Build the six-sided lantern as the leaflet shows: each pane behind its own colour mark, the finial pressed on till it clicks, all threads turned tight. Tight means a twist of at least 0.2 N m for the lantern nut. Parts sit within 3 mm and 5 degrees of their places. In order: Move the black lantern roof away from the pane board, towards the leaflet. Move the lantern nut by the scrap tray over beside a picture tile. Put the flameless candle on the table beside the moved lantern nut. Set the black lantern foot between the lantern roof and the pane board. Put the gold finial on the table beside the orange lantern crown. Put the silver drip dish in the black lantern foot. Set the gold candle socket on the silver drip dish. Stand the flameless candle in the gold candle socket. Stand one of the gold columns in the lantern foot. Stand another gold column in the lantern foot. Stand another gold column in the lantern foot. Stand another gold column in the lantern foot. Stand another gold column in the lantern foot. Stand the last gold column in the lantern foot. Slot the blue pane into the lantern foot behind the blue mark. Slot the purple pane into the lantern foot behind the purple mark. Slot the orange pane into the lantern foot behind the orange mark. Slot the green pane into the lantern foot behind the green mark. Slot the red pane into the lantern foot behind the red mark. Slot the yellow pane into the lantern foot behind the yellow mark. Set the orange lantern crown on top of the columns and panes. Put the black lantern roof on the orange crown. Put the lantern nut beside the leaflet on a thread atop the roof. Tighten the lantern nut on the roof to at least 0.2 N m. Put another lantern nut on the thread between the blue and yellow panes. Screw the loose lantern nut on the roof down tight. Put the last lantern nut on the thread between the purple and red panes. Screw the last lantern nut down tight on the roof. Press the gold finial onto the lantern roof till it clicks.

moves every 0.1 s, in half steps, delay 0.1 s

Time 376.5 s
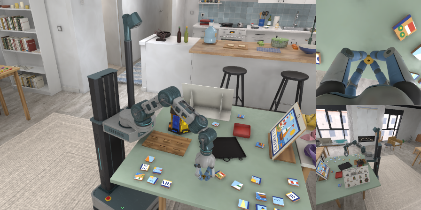C527 R560732505501600499565499424019t500482657i520500657m500520657r481500657e512629548

R486450599503496501500
R486450599503496501500
R483450598501494502500
R483450598
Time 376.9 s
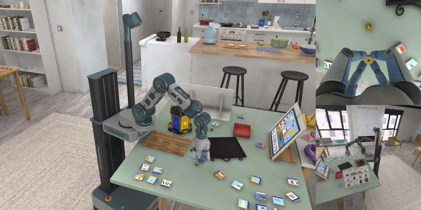C527 R556721525501600499567499426019t500482657i520500657m500520657r481500657e504617563

R483450598503496501500
R485450597503496501500e452474554
R485450597501496502500e452480549
R485450597501494502500
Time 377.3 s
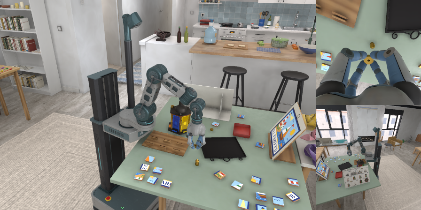C527 R553711546501600499570498428019t500482657i520500657m500520657r481500657e493611575

R486450599
R483450598503496501500
R483450598501496502500
R485450597501494502500
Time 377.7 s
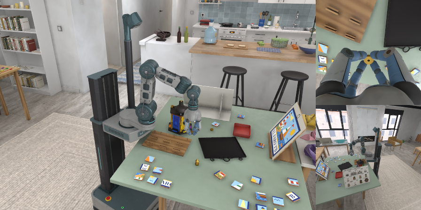C527 R549700567501600499572498431019t500482657i520500657m500520657r481500657e482609585

R486450599
R486450599501496502500
R483450598502496504500
R485450597504496503500
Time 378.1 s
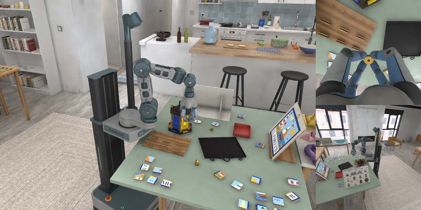C527 R546690588501600499574498433019t500482657i520500657m500520657r481500657e474610590

R485450597503494501500
R484448600
R486450599501496502500
R486462595501496502500
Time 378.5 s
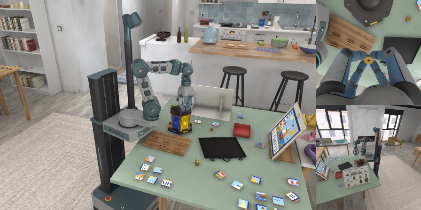C527 R542679608501600499576499435019t500482657i520500657m500520657r481500657e472611593

R487480587
R489512568500498500500
R494544547
R496574523
